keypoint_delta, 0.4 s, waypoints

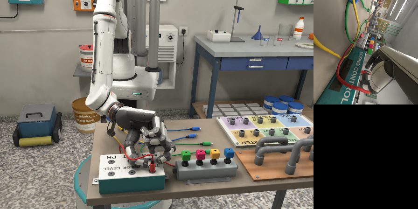R 5 471 598, 17 34 -93, 98 -11 14, 8, tips 24 45 155, 25 88 157, 9 62 105, -14 57 93, -30 55 85. Base. Camera 547, 1 43 90, 100 -3 0

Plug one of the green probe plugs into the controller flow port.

R508471547487526511496521507t500498500i499501500m500500500r500500500l500500500 B500500500
